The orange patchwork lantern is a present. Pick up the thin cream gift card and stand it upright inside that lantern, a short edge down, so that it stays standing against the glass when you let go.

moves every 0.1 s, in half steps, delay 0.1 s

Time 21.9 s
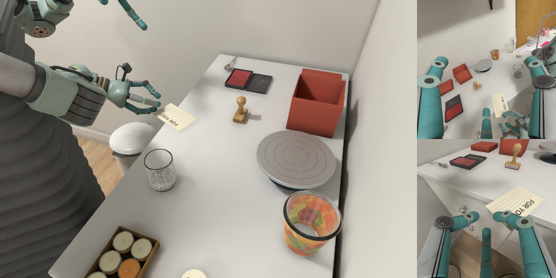C543 R456632432590541512491546412033t500475646i521512646m479512646e431582366 L453555437567524430434477429142t500582647i571459647m429459647e357581484

R536504465504500464500
R525502472504500472500
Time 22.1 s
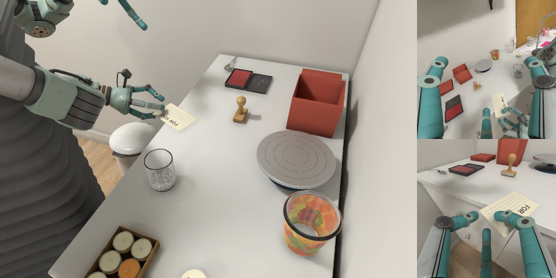C543 R460632429594531513497547412034t500475646i521512646m478513646e431583364 L453555437567524430434477429142t500582647i571459647m429459647e357581484

R516500482
hold
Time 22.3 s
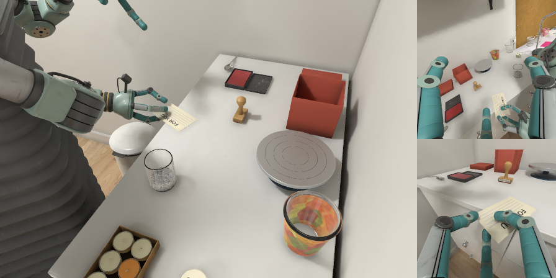C543 R462633427596524513500548412034t500475646i521512646m478513646e430584364 L453555437567524430434477429142t500582647i571459647m429459647e356581484

R504498495501500496500
hold
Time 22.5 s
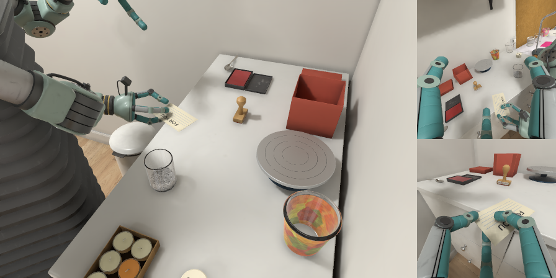C543 R462633427597522513501549413034t500475646i521512646m478513646e430584364 L453555437567524430434477429142t500582647i571459647m429459647e356581484

hold
hold
